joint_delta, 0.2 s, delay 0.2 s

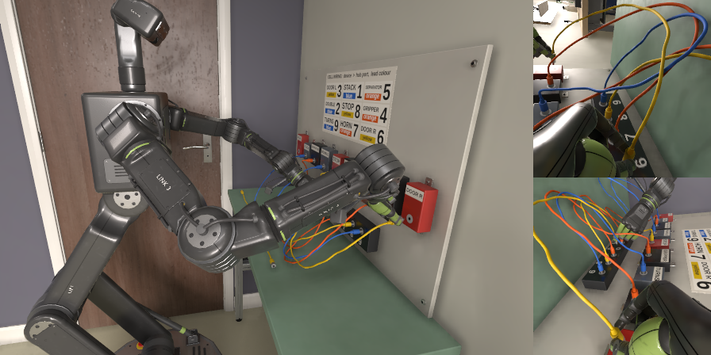R joints 42 50 -13 79 90 -75 -102, 594 -375 226, 70 0 -71, 0 100 0, 2, tips 12 33 124, 16 57 125, 6 44 66, -10 42 59, -22 41 53. L joints 76 20 -99 84 40 -27 -13, 600 -44 103, 71 1 -70, 0 100 1, 2, tips 15 -34 125, 16 -57 126, 7 -44 65, -10 -42 58, -21 -41 53. Torso joints 447. Base. Camera 176 -890 497, 23 93 -29, 97 -24 2

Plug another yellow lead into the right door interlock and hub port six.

R566479453462452478585498t501507498i501494498m500500500r500500500l500500500 L549487442467622555439498t502490497i502509497m500500500r500500499l500500500 B500500500
